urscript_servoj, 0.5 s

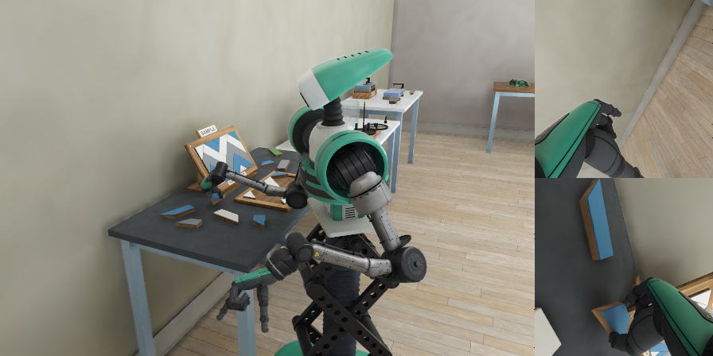R joints 6 13 15 107 -31 -84 3, 402 -510 50, -34 -50 -79, 83 -56 0, 28, tips 16 17 124, 15 75 125, 6 44 64, -10 41 57, -22 41 52. L joints -27 18 35 137 33 -64 -53, 360 436 112, 33 55 -76, -86 51 0, 72, tips 15 12 123, 15 -105 124, 6 -43 74, -10 -40 66, -22 -39 60. Torso joints 324. Base. Camera 398 1249 773, -12 -93 -35, -99 14 -3
servoj([0.1050, 0.2210, 0.2705, 1.8590, -0.5361, -1.4690, 0.0477]) # right
rq_move(181) # right
set_thumb([0.016, 0.017, 0.124]) # right
set_index([0.015, 0.075, 0.125]) # right
set_middle([0.006, 0.044, 0.064]) # right
set_ring([-0.010, 0.041, 0.057]) # right
set_little([-0.022, 0.041, 0.052]) # right
servoj([-0.4627, 0.3192, 0.6085, 2.3995, 0.5825, -1.1134, -0.9321]) # left
rq_move(65) # left
set_thumb([0.015, 0.012, 0.123]) # left
set_index([0.015, -0.105, 0.124]) # left
set_middle([0.006, -0.043, 0.074]) # left
set_ring([-0.010, -0.040, 0.066]) # left
set_little([-0.022, -0.039, 0.060]) # left
set_torso([0.324])
set_base([0.000, 0.000, 0.0000])

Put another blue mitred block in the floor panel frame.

servoj([0.0587, 0.2171, 0.4552, 1.9506, -0.6230, -1.6538, 0.1047]) # right
rq_move(221) # right
set_thumb([0.017, 0.036, 0.121]) # right
set_index([0.017, 0.055, 0.120]) # right
set_middle([0.006, 0.045, 0.063]) # right
set_ring([-0.010, 0.043, 0.056]) # right
set_little([-0.021, 0.041, 0.051]) # right
set_index([0.015, -0.106, 0.124]) # left
set_little([-0.021, -0.039, 0.060]) # left
